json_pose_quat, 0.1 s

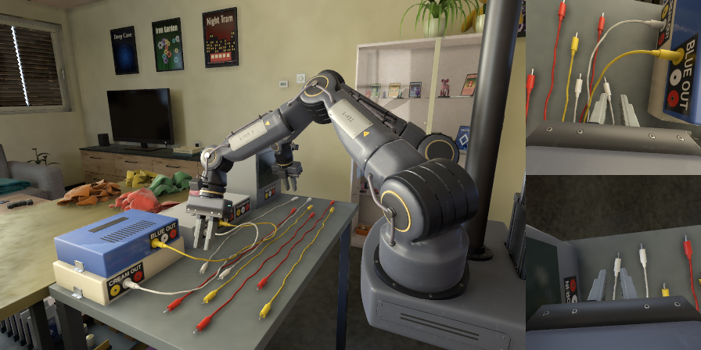R 552 -393 820, -2 -40 -91, -100 4 1, 21. L 552 177 820, -3 41 -91, 100 7 0, 21. Base. Camera 66 745 1180, 46 -85 -24, -88 -47 -2
{"right": {"position": [0.552, -0.393, 0.820], "rotation": [0.151, 0.680, -0.704, 0.140], "gripper": 0.021}, "left": {"position": [0.552, 0.177, 0.820], "rotation": [0.154, -0.667, -0.715, -0.141], "gripper": 0.021}, "base": [0.000, 0.000, 0.000]}

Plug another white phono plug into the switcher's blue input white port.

{"right": {"position": [0.548, -0.396, 0.806], "rotation": [0.155, 0.655, -0.726, 0.140]}, "left": {"position": [0.546, 0.182, 0.806], "rotation": [0.163, -0.610, -0.764, -0.132]}}
